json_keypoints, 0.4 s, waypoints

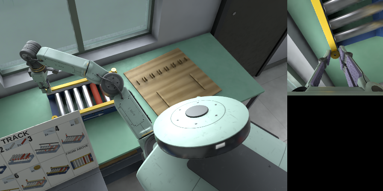R 877 43 102, 0 0 -100, -66 75 0, 24. Base. Camera 91 360 1083, 32 -49 -81, -79 -61 5
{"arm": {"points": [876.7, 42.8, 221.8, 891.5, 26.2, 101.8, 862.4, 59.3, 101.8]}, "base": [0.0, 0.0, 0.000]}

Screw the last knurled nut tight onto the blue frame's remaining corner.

{"arm": {"points": [876.9, 42.7, 222.9, 900.0, 23.6, 102.9, 854.3, 61.6, 102.8]}, "base": [0.1, 0.0, 0.000]}
